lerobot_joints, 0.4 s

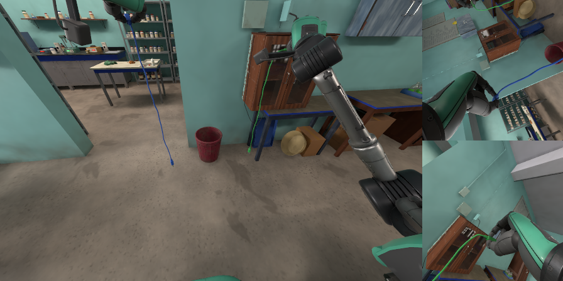R joints 48 45 -20 119 -10 -72 45, 579 -330 506, 79 -39 -47, 44 -16 88, 0, tips 15 36 124, 16 57 125, 7 45 63, -11 43 56, -22 42 51. L joints 87 34 -42 101 47 -76 -45, 587 129 571, 88 32 -34, -34 94 0, 1, tips 15 -35 124, 16 -58 125, 7 -45 64, -10 -42 57, -22 -42 52. Torso joints 369. Base. Head -8 38. Camera 97 -12 558, 77 -11 -63, -14 -99 0
{"right_j1.pos": 47.7, "right_j2.pos": 44.7, "right_j3.pos": -20.1, "right_j4.pos": 118.9, "right_j5.pos": -10.1, "right_j6.pos": -71.9, "right_j7.pos": 44.5, "right_grip.pos": 0, "right_thumb_x.pos": 14.6, "right_thumb_y.pos": 35.7, "right_thumb_z.pos": 124.2, "right_index_x.pos": 16.2, "right_index_y.pos": 57.1, "right_index_z.pos": 125.3, "right_middle_x.pos": 6.6, "right_middle_y.pos": 45.1, "right_middle_z.pos": 62.7, "right_ring_x.pos": -10.5, "right_ring_y.pos": 43.2, "right_ring_z.pos": 55.7, "right_little_x.pos": -22.2, "right_little_y.pos": 41.8, "right_little_z.pos": 50.9, "left_j1.pos": 87.0, "left_j2.pos": 33.5, "left_j3.pos": -41.6, "left_j4.pos": 100.9, "left_j5.pos": 47.3, "left_j6.pos": -76.1, "left_j7.pos": -44.5, "left_grip.pos": 1, "left_thumb_x.pos": 15.3, "left_thumb_y.pos": -34.9, "left_thumb_z.pos": 124.0, "left_index_x.pos": 15.9, "left_index_y.pos": -57.6, "left_index_z.pos": 125.4, "left_middle_x.pos": 6.8, "left_middle_y.pos": -45.1, "left_middle_z.pos": 63.9, "left_ring_x.pos": -10.0, "left_ring_y.pos": -42.2, "left_ring_z.pos": 57.3, "left_little_x.pos": -21.8, "left_little_y.pos": -41.6, "left_little_z.pos": 51.8, "t1.pos": 369.4, "forward.pos": 0.0, "left.pos": 0.0, "turn_left.pos": 0.0, "pan.pos": -8.0, "tilt.pos": 37.9}

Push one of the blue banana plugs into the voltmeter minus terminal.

{"right_j1.pos": 47.7, "right_j2.pos": 44.6, "right_j3.pos": -20.1, "right_j4.pos": 118.9, "right_j5.pos": -10.1, "right_j6.pos": -71.9, "right_j7.pos": 44.5, "right_grip.pos": 0, "right_thumb_x.pos": 16.9, "right_thumb_y.pos": 50.8, "right_thumb_z.pos": 119.2, "right_index_x.pos": 18.3, "right_index_y.pos": 42.3, "right_index_z.pos": 119.4, "right_middle_x.pos": 6.5, "right_middle_y.pos": 45.1, "right_middle_z.pos": 63.0, "right_ring_x.pos": -10.3, "right_ring_y.pos": 42.8, "right_ring_z.pos": 55.7, "right_little_x.pos": -21.5, "right_little_y.pos": 41.0, "right_little_z.pos": 51.6, "left_j1.pos": 87.0, "left_j2.pos": 33.5, "left_j3.pos": -41.6, "left_j4.pos": 100.9, "left_j5.pos": 47.3, "left_j6.pos": -76.1, "left_j7.pos": -44.5, "left_grip.pos": 0, "left_thumb_x.pos": 16.1, "left_thumb_y.pos": -42.2, "left_thumb_z.pos": 122.0, "left_index_x.pos": 17.0, "left_index_y.pos": -50.8, "left_index_z.pos": 123.2, "left_middle_x.pos": 6.6, "left_middle_y.pos": -45.1, "left_middle_z.pos": 63.3, "left_ring_x.pos": -10.0, "left_ring_y.pos": -42.2, "left_ring_z.pos": 57.2, "left_little_x.pos": -21.3, "left_little_y.pos": -41.3, "left_little_z.pos": 51.3, "t1.pos": 369.4, "forward.pos": 5.5, "left.pos": 0.3, "turn_left.pos": 0.0, "pan.pos": -7.9, "tilt.pos": 37.9}
